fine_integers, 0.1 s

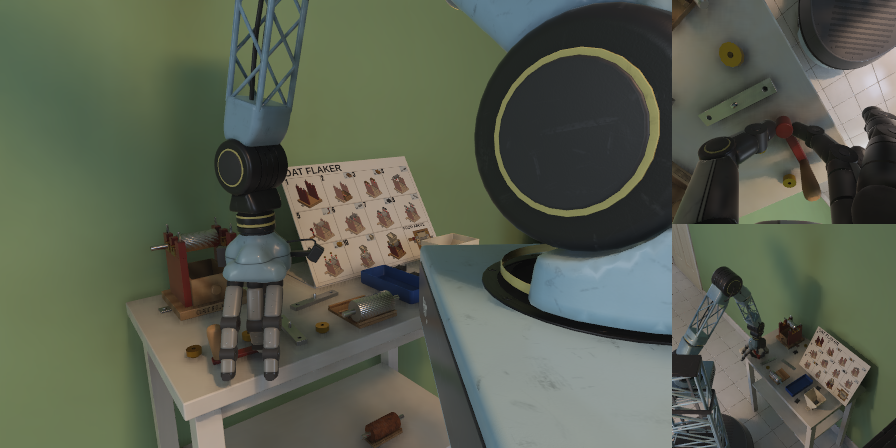R 400 -348 827, 0 0 -100, -4 100 0, 16, tips 0 -21 175, 30 107 170, 0 18 178, -30 107 169. Base. Camera 216 295 1155, 9 -97 -22, -100 -9 -4
40018,-34756,82706,626,-31391,29,1563,0,-2082,17480,3034,10722,16970,0,1811,17761,-3034,10742,16946,0,0,0

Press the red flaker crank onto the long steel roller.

40028,-34777,84278,618,-31397,35,107,0,-105,16638,3034,9914,17477,0,-1438,16129,-3034,9936,17452,3,-2,4
